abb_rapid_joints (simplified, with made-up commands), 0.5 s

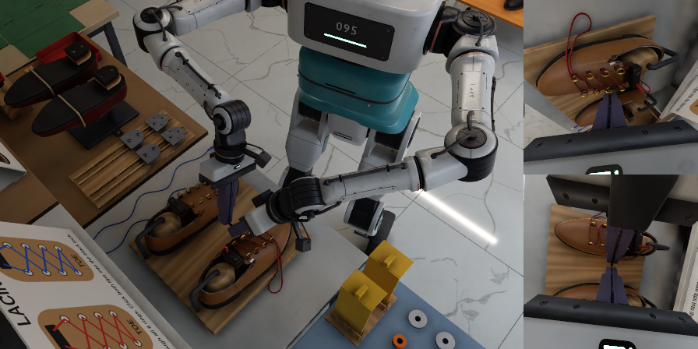R joints 92 32 -97 101 69 -73 -2, 549 -104 118, 39 5 -92, 89 -27 36, 2. L joints 90 19 -102 76 110 -43 116, 562 -68 112, 14 -59 -79, 90 -26 36, 4. Torso joints 358. Base. Camera 967 264 1071, -48 -30 -82, -47 88 -4
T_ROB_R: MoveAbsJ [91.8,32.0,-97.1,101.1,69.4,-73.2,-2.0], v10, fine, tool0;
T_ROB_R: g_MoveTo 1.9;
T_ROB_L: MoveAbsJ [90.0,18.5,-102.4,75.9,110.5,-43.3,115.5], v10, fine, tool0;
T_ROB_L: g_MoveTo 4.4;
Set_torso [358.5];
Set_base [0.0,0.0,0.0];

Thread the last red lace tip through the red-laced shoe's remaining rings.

T_ROB_R: g_MoveTo 14.9;
T_ROB_L: g_MoveTo 0.4;
